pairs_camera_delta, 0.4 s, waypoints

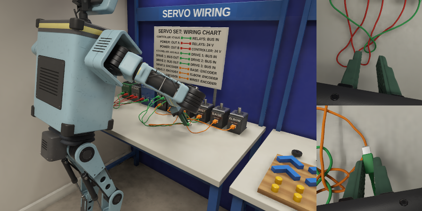R 157 96 1214, 48 85 20, -37 41 -83, 15. L -324 -191 1521, 21 83 52, 66 27 -70, 25. Base. Camera 566, 2 -94 -34

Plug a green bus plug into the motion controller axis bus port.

R: position x=-81 y=-7 z=-48 rotation rx=-1.2 ry=-11.2 rz=-3.6 grip=-15 | L: position x=+0 y=+0 z=+0
